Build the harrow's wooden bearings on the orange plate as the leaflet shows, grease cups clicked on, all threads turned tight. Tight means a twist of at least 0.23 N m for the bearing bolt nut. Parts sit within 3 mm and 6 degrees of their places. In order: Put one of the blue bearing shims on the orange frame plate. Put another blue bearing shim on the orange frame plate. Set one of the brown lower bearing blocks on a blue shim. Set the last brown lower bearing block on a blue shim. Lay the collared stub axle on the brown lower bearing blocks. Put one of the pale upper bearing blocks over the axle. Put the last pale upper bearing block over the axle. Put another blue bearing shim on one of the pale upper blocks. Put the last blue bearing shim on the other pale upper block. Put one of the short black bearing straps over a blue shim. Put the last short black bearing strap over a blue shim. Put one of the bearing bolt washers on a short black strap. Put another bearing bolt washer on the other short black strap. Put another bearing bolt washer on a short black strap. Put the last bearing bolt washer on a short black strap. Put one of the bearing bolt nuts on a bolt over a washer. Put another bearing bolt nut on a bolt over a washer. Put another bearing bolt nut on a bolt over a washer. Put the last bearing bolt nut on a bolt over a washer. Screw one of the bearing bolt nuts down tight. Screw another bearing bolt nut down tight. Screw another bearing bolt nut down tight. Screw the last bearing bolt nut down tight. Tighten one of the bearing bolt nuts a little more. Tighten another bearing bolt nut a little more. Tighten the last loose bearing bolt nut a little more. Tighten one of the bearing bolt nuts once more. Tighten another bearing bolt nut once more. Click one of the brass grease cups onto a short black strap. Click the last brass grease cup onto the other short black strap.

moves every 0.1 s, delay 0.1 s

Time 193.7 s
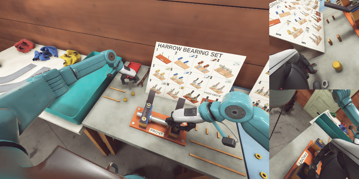C548 R540616302500600500406500535005t518532606i518560608m507545563e608580242 L489631378500600500402500482012t517472606i517434608m506457574e423572320

hold
hold
R500502501
R500505501500500499500
R500506500
R501505500
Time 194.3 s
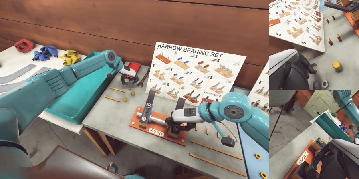C548 R540617302500600500406500535005t518532606i518560608m507545563e608580242 L489631378500600500402500482012t517472606i517434608m506457574e423572320

R501505500
R500505500
R500505500
R500506500
R500504500
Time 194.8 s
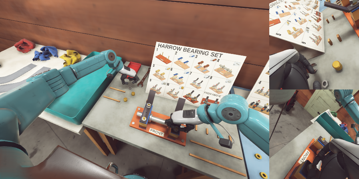C548 R540620302501600500406500535005t518532607i518560608m507545563e607581242 L489631378500600500402500482012t517472606i517434608m506457574e423572320

R500500500
R500499500
hold
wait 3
R500499500t500503499i501496498 L499507500500494500500
Rt500501500i500499500 L498514501500489500500
